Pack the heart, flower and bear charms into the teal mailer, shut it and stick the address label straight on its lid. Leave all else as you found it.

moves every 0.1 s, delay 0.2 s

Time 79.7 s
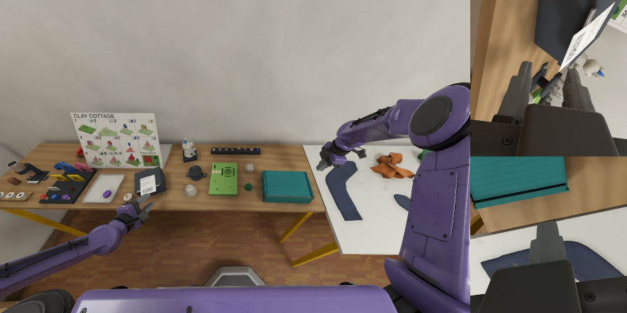C550 R593648347490599504505496600000e577537287 L404664321512552585479418553036e362578225 E499550

hold
hold
L496500510
L491500520
L488500527
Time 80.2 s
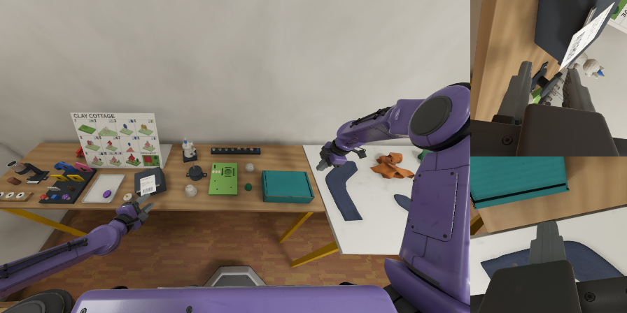C550 R593648347490599504505496600000e577537287 L404664321512552585479418553036e362578225 E499550

L488499528
L490496524
L492493519
L495493512
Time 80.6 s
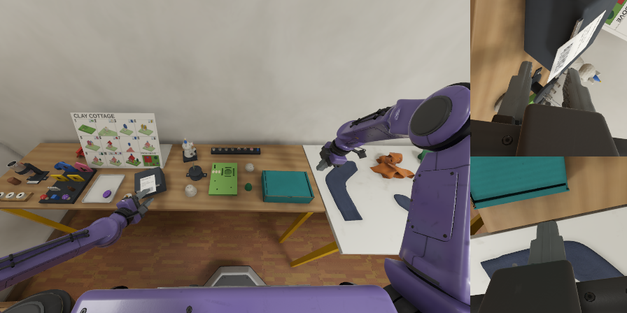C550 R594648347490599504505496600000e577537287 L400664330512552585479418553036e362580229 E499550

hold
hold
L500499500500500500464
hold
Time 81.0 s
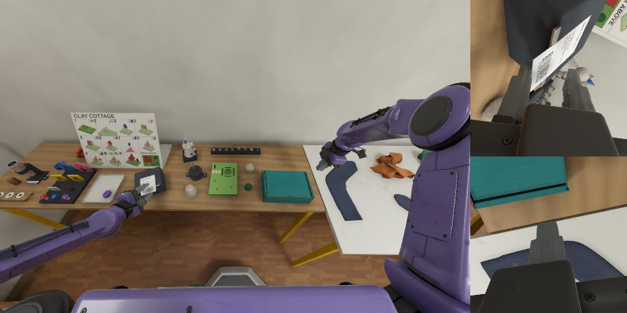C550 R593648347490599504505496600000e577537287 L399662333512552585479418553036e362580230 E499550

hold
L500500500
L500499500
L499490503
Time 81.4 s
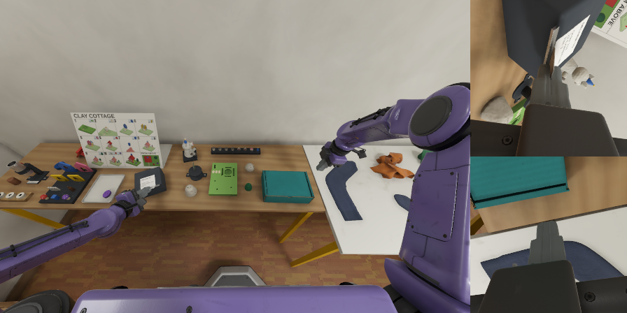C550 R593648347490599504505496600000e577537287 L399662333512552585479418553000e362580230 E499550

L497479506
Re500500500 L496465508e501487488
L498455509
L511449508500501500500
